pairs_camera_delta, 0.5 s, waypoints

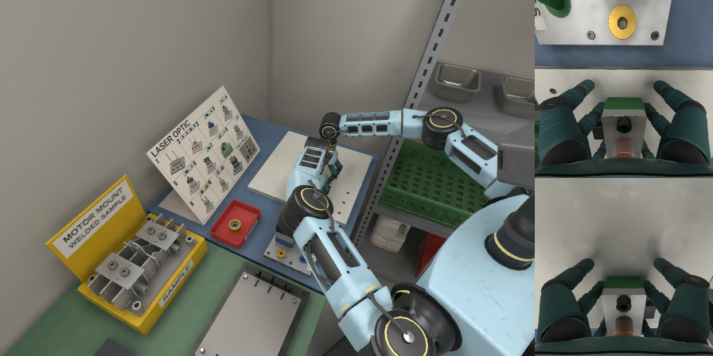R 201 -12 1124, 0 69 72, 89 33 -31, 78, tips 19 -47 131, 19 47 131, -19 33 132, -19 -34 132. L 146 67 1048, 0 69 73, -89 -33 31, 77, tips 18 47 131, 19 -47 131, -19 -33 132, -19 34 132. Base. Camera 825, 0 -69 -72

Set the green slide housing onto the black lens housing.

R: position x=+0 y=-63 z=-65 rotation rx=-0.1 ry=+0.0 rz=+0.0 grip=+1 thumb thumb_x=+0 thumb_y=+0 thumb_z=-1 index index_x=+0 index_y=+0 index_z=+0 middle middle_x=+0 middle_y=-23 middle_z=-5 ring ring_x=+0 ring_y=+23 ring_z=-5 | L: position x=+0 y=-63 z=-65 grip=+1 thumb thumb_x=+0 thumb_y=+1 thumb_z=+1 index index_x=+0 index_y=+0 index_z=+0 middle middle_x=+0 middle_y=+23 middle_z=-5 ring ring_x=+0 ring_y=-23 ring_z=-5 | base forward=+0 left=+0 turn_left=+0.0
